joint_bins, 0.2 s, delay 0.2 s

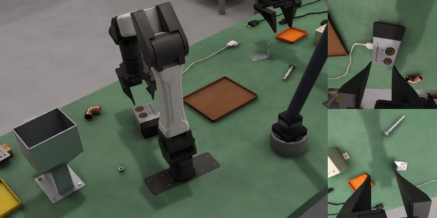R joints 1 28 72 84 88 0, 396 -288 112, -7 3 -100, -2 100 3, 64. L joints 1 0 113 58 85 -8, 324 285 80, 16 -9 -98, 17 98 -6, 55. Camera -704 630 828, 75 -30 -59, -44 -89 -11

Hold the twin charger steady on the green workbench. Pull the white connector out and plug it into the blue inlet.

156 115 144 112 125 130 180 105 127 130 133 95 79 109
